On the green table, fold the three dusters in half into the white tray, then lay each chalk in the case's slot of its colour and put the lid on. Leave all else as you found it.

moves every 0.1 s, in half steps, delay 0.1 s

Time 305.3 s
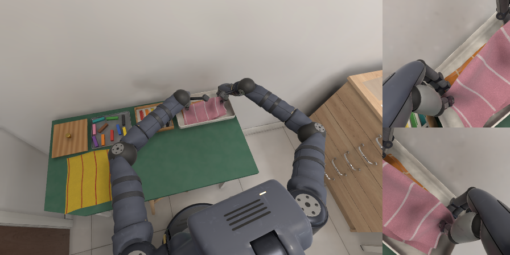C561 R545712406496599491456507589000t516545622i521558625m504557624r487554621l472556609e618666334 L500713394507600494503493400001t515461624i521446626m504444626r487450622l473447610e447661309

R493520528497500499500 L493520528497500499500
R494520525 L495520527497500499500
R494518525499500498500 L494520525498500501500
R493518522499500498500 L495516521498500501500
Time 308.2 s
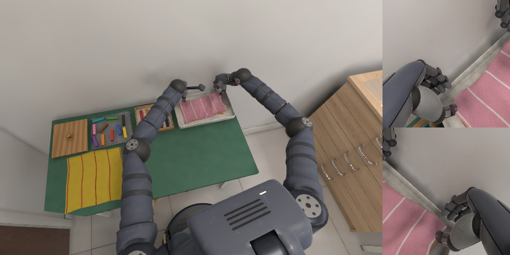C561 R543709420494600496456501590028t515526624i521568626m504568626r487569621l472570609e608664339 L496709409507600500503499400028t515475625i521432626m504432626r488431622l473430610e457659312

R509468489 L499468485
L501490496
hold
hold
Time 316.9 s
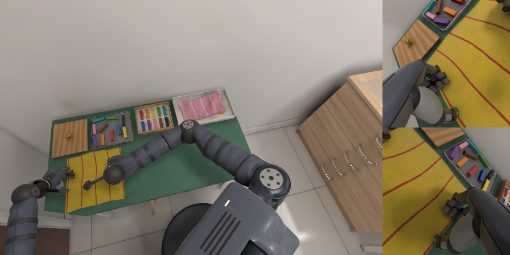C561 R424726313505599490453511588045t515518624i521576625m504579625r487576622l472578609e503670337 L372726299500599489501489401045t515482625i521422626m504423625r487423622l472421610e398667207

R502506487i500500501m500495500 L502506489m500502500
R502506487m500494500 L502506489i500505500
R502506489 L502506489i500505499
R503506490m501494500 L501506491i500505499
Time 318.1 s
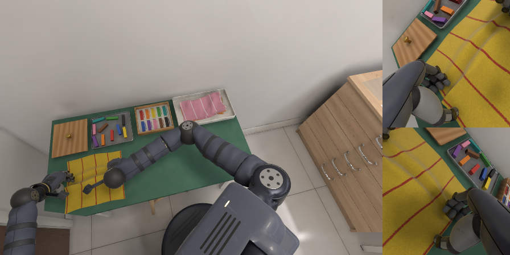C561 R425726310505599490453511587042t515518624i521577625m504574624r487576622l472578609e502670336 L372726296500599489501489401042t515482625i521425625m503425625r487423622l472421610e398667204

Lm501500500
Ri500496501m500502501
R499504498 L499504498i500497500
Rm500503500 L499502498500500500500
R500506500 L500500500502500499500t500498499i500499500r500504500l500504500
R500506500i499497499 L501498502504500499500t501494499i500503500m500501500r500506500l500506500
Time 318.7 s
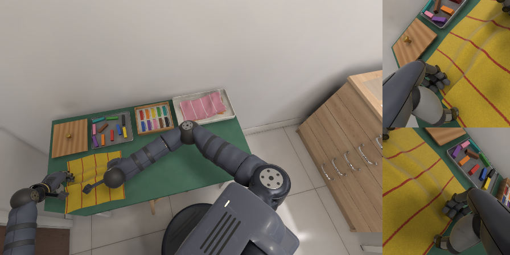C561 R425726310505599490453511588043t515518624i521576626m504576625r487576622l472578609e502670336 L372726296500599489501489401043t515482625i521424625m504424625r487424622l472421610e398667203

R501506502 L501498504t500496500i500504500m500504500r500504500l500503500
R499504504m500500501 L500498506500500500500i500504500l500502500
R500504506 L501498508498500501500t500499500i500501500m500501500r500502500l500503500
R500504506i500499500 L501500508t500501500m499500500r500501500l500500499
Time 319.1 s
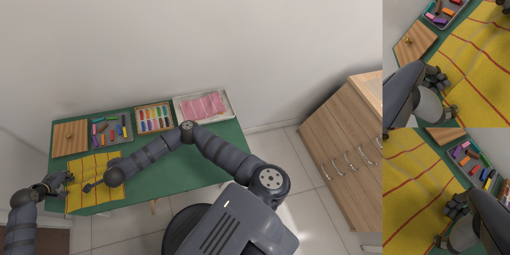C561 R424726310505599490453511587041t515518624i521574625m504575625r487576622l472578609e503670336 L372726297500600490501490400035t515478624i521428625m504428625r487428622l472426610e398667203

R500504506i500501500 L498502507503500501500t500496500i500504500m500504500r500505500l500504500
R500504506i500502500m499503501 L498502505504500501500l500505500
R500504506i500503500m499504501 L499502503506500500500i500504500m500504500
Ri500504500m499505501 L501502502511500500500t500497500i500504500m500504500
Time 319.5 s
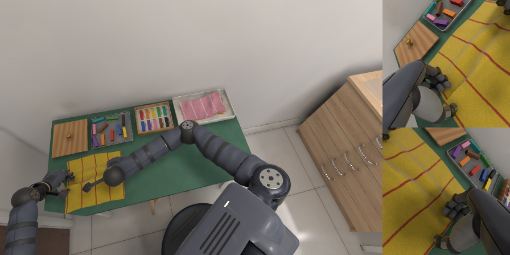C561 R424726311505599490452512587040t515518624i521573625m504573625r487576622l472578609e503670336 L372726298500600492501492400028t515475624i521431625m504431625r488433622l472431609e398668204

Ri501504501m500506501 L500502500513500500500i500501500m500501500
Ri501504501 L499502498508500499500t500501500
Ri501504501m500506502 L499504498506500500500t500499500i500501500m500501500r500504500l500504500
Ri500505501m500506502 Lt499500500i500500501m500500501r500502500l500501500
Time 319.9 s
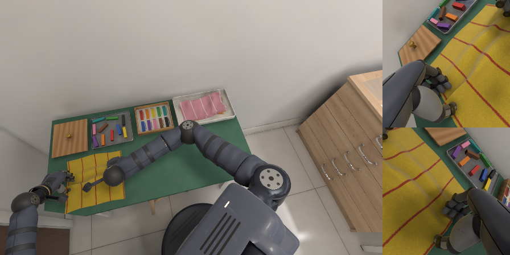C561 R424726311506599490453512587042t515518624i521574625m504575625r487576622l472578609e503670336 L372726298500600500501500400026t515473624i521433625m504433625r488434622l472433609e398669201

Lt500498500i500501500m499500500r500503500l500502500
Ri500505501 L501500502t500499500i500501500m500501500r500499500l500499500
Lt500497499i500503499r500503500l501503500
Ri500505500m500506501 Lt500500501i500501500r500500499l501500500
Ri500506500 Lt500500501r500498500l500497500
R499506504502500499500 Lt500501500r500496500l500496500
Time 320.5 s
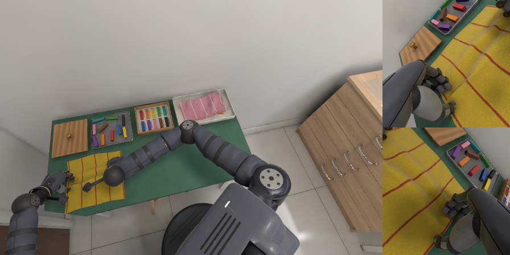C561 R424726311505599490453512587042t515518624i521575626m504576625r487576622l472578609e503670336 L373726298500600501501501400021t515471624i521435625m504434625r488438622l473436609e398669200

R502504499508500504500
R503504497511500509500t500501500i500502500m500502501
R502502499513500508500
R501502502512500504500t500503500i500495500m500496500r500497500l500497500
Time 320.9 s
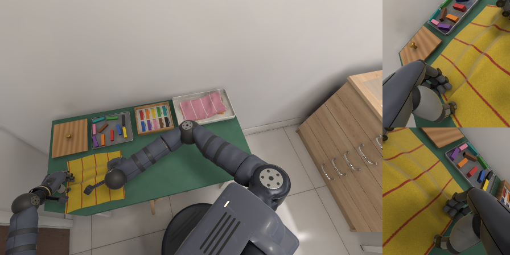C561 R424726311502600495452506588045t515518624i521579626m504577625r487576622l472578609e503670336 L372726298500600501501501400022t515472624i521435625m504434625r488434622l473432609e398669200

R499502503508500504500i500495500
R499502504t500504500i500495500m500494500r500495500l500495500
R498500505t500501500i500499500m500499500r500495500l500495500
R498500505t500506499i500498499m500499499r500495500l500495500
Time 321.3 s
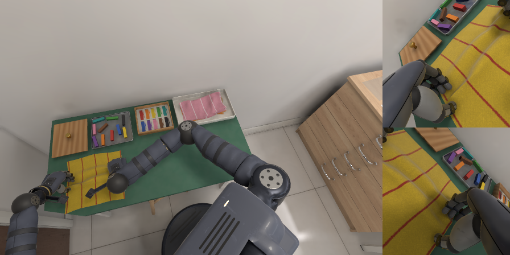C561 R424726311499600501452499588038t515520624i521574625m504573626r487573622l472575609e502670336 L372726298500600501501501400022t515472624i521435625m504434625r488434622l473432609e398669200

R498500505t500507499i500497499m500499499
R498500505
R498500505l500499500
R498500505i500499500m500498500r500498500l500498500
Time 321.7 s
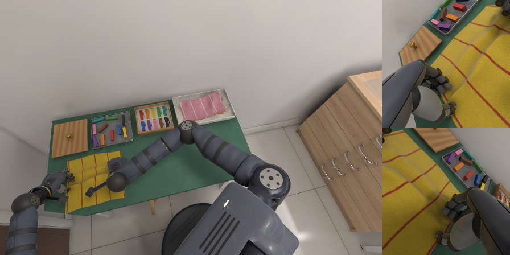C561 R423726313499600501452499588030t515526624i521571625m504572625r487568622l472570609e502669336 L372726298500600501501501400022t515472624i521435625m504434625r488434622l473432609e398669200

Rt500501500i500499500
Ri500499500
Rt500502500i500498500m500499500r500499500l500499500
hold
Rt500502500m500499500r500499500l500499500
Ri500499500m500498500r500498500l500498500
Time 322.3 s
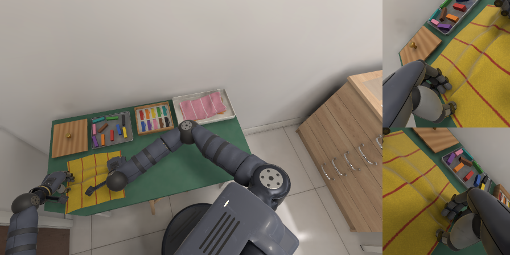C561 R423726313499600501452499588024t516529624i521568624m504569625r487565621l472568609e502669336 L372726298500600501501501400022t515472624i521435625m504434625r488434622l473432609e398669200

Rt500502500i500499500
Ri500499500
Rt499499501i500498501m500498501r500502500l501501500
Rt500501500i500501500m500500501r501500500l501500500
Rt500504499i500499500m500499500r500499500l500499500
R500502500497500499500t500501500r500497500l500498500 L500502500498500501500
Rt500503499i500498500m500498499r500497500l500497500 L500504500
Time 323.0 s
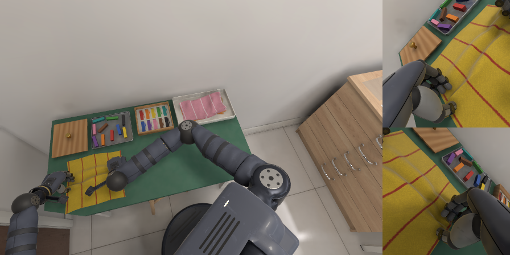C561 R423726313500600501452499588020t516532623i521566625m504567625r487564621l472566609e502669336 L372726298500600501501501400022t515472624i521435625m504434625r488434622l473432609e398669200

R501504502m500499500 L501504502
R500504500t500502500 L500504500t500498500i500501500r500506500l500506500
R501504497 L501504496t500496500i500502500m500501500
R502504493 L502504493
